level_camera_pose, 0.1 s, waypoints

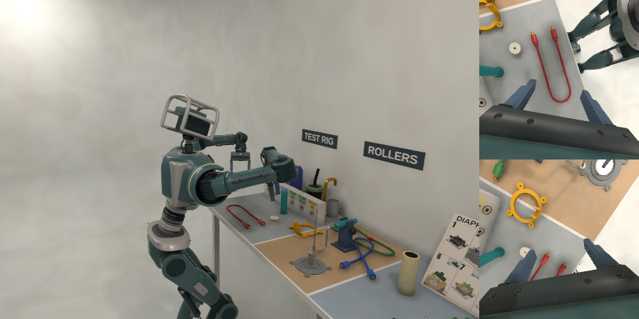R 180 506 1409, 17 98 -7, -36 -1 -93, 92. L 8 480 1708, -2 93 -36, -100 1 8, 87. Base. Camera 718, 0 23 97, 100 -1 0
R545626602517598493464499407092 L502620677498593464400501508087 B500500500

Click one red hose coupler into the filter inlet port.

R529633609519597485442499418046 L511631666502592462400501496047
